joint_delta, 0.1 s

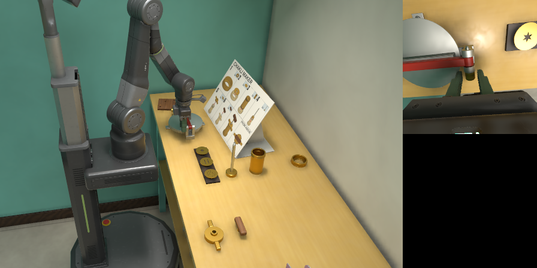R joints -31 23 127 0 31 32, 315 79 67, 0 0 -100, -1 -100 0, 30. Torso joints 490. Base. Camera -15 -1441 1153, 21 78 -58, 97 -24 4

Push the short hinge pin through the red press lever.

R495473502500525505500 B500500500
